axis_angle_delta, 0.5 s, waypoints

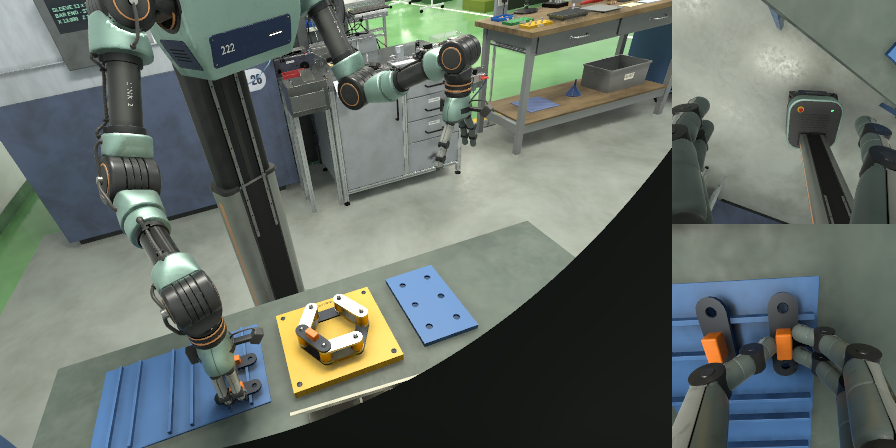R 447 -454 35, 0 0 -100, 86 -51 0, 13, tips 0 -15 146, 12 15 146, -12 15 147. L 497 260 210, 0 0 -100, 0 -100 0, 126, tips 0 75 145, 12 -74 147, -12 -74 147. Base. Camera 937 -578 680, -61 55 -58, 73 67 -14

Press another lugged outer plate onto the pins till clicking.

right position: 0.0 0.0 0.1; gripper: 0.0; thumb: 0.0 1.6 -0.7; index: 0.0 -1.1 -0.4; middle: 0.0 -1.3 -0.5
left rotation: -0.65 0.76 0.01 0.1
base: 0.0 0.0 0.0
